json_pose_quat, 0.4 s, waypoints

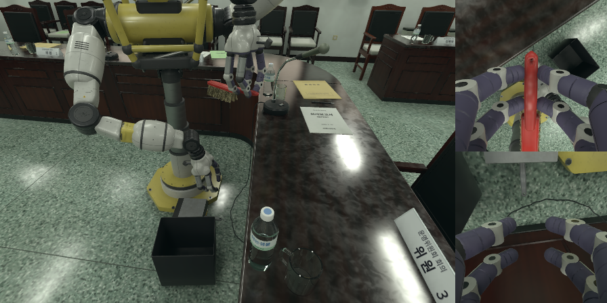R 402 205 388, -6 28 -96, -95 28 14, 46, tips 29 -36 235, 29 36 234, -29 35 235, -29 -36 234. L 501 357 997, 6 6 -100, 66 -75 0, 16, tips 30 20 234, 29 -21 234, -29 -21 234, -29 20 234. Camera 1411 183 1359, -80 9 -59, 11 99 1
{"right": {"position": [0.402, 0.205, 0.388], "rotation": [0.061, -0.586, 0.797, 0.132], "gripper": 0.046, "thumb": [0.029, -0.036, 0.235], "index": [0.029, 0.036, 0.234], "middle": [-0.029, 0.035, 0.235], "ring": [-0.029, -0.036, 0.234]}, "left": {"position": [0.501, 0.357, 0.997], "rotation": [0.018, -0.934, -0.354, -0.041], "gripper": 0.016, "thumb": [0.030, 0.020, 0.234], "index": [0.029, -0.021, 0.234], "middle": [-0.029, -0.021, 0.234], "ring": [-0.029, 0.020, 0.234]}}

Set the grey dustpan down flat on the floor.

{"right": {"position": [0.403, 0.205, 0.388], "middle": [-0.029, 0.036, 0.235]}, "left": {"position": [0.474, 0.325, 1.028], "rotation": [0.025, -0.833, -0.552, -0.029], "gripper": 0.001, "thumb": [0.029, 0.001, 0.226], "index": [0.029, 0.007, 0.222], "middle": [-0.029, 0.004, 0.224], "ring": [-0.029, -0.006, 0.222]}}
